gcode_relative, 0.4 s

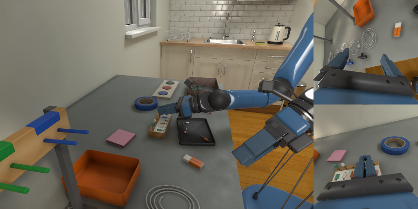R 704 -5 56, 94 -12 -32, -13 -99 0, 9. L 497 336 138, 72 20 -66, -41 -65 -64, 94. Camera 642 657 409, 11 -89 -44, -99 -13 0

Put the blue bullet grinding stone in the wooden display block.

T1 G91 G1 X0.4 Y0.0 Z-2.0 A0.0 B0.0 C0.0 S7.2
